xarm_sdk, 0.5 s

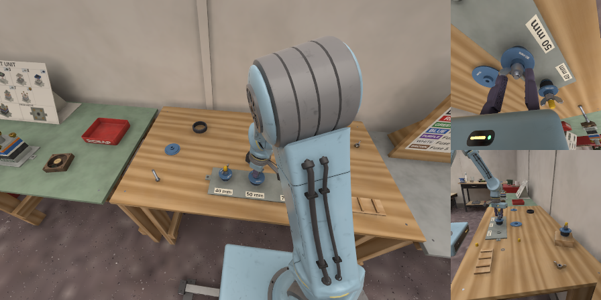R 407 130 84, -1 0 -100, -89 46 1, 32. Base. Camera 17 194 653, 65 8 -76, 12 -99 0
arm.set_servo_cartesian([407.1, 129.9, 84.2, 179.5, -0.1, -117.1])
arm.set_gripper_position(380)
base.move(0.0, 0.0, 0.0)

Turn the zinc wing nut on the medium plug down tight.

arm.set_servo_cartesian([421.6, 137.7, 83.2, 179.9, -0.6, -180.7])
arm.set_gripper_position(378)
base.move(0.0, -0.2, 0.0)
